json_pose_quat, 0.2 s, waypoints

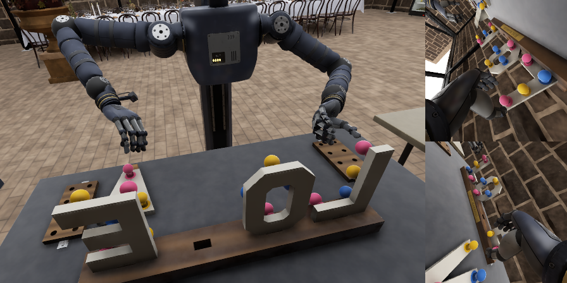R 450 -354 178, 55 0 -83, 60 69 40, 57, tips 15 11 124, 21 83 125, 4 83 125, -12 84 122, -27 86 109. L 590 196 199, 100 0 -1, 0 100 2, 58, tips 15 -10 124, 21 -83 126, 4 -83 125, -13 -83 122, -27 -86 109. Base. Camera 1018 -217 553, -81 13 -57, 20 98 -6
{"right": {"position": [0.450, -0.354, 0.178], "rotation": [0.266, 0.374, 0.881, 0.111], "gripper": 0.057, "thumb": [0.015, 0.011, 0.124], "index": [0.021, 0.083, 0.125], "middle": [0.004, 0.083, 0.125], "ring": [-0.012, 0.084, 0.122], "little": [-0.027, 0.086, 0.109]}, "left": {"position": [0.590, 0.196, 0.199], "rotation": [0.705, 0.006, 0.709, 0.009], "gripper": 0.058, "thumb": [0.015, -0.010, 0.124], "index": [0.021, -0.083, 0.126], "middle": [0.004, -0.083, 0.125], "ring": [-0.013, -0.083, 0.122], "little": [-0.027, -0.086, 0.109]}, "base": [0.000, 0.000, 0.000]}

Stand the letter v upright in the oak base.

{"right": {"position": [0.453, -0.356, 0.175], "rotation": [0.218, 0.344, 0.909, 0.083], "index": [0.021, 0.082, 0.125]}, "left": {"middle": [0.004, -0.082, 0.125]}}
